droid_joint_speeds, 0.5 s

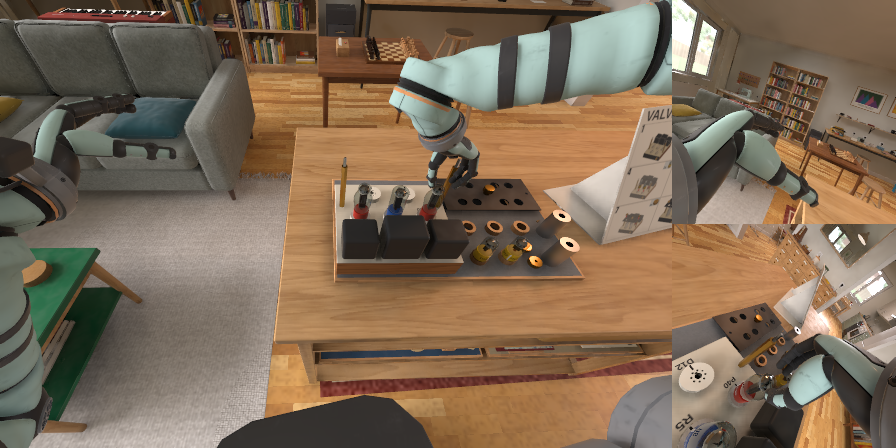R joints 122 66 -113 108 -129 121 -72, 480 -298 180, 0 0 -100, -4 -100 0, 29, tips 12 17 104, 18 59 105, 4 58 105. L joints 38 32 -1 144 49 -96 123, 490 150 325, 59 -75 -30, -81 -53 -25, 81, tips 13 10 103, 18 -89 104, 3 -89 105. Torso joints 216. Base. Camera 156 -16 512, 61 -14 -78, -19 -98 3

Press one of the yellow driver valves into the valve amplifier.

[0.16, 0.71, -0.21, 0.61, -0.39, -0.46, -0.53, 0.47, 0.001, -0.008, 0.000, 0.000, 0.011, 0.000, 0.000, 0.013, 0.000, 0.00, 0.00, 0.00, 0.00, 0.00, 0.00, 0.00, 0.00, 0.000, 0.000, 0.000, 0.000, 0.000, 0.000, 0.000, 0.000, 0.000, 0.000, 0.000, 0.000, 0.000]
